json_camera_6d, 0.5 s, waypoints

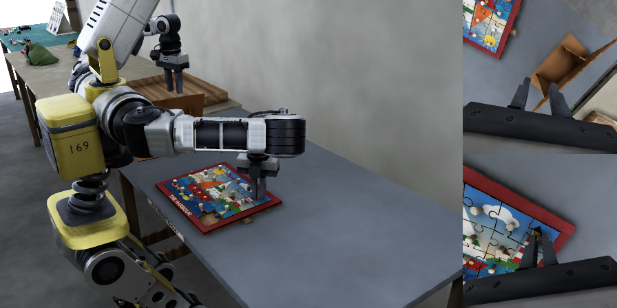R 78 114 1250, 4 89 45, 96 9 -27, 10. L -187 -216 1447, 4 90 44, -76 -26 60, 34. Base. Camera 1486, -4 -90 -44
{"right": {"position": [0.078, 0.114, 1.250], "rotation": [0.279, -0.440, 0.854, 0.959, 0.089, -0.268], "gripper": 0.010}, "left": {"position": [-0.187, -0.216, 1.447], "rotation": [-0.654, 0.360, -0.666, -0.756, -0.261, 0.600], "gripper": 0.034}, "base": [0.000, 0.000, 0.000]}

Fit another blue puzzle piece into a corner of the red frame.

{"right": {"position": [0.078, 0.114, 1.249], "rotation": [0.280, -0.440, 0.853, 0.959, 0.089, -0.268], "gripper": 0.040}, "left": {"position": [-0.187, -0.217, 1.447], "rotation": [-0.654, 0.360, -0.665, -0.756, -0.262, 0.601], "gripper": 0.034}, "base": [0.000, 0.000, 0.000]}
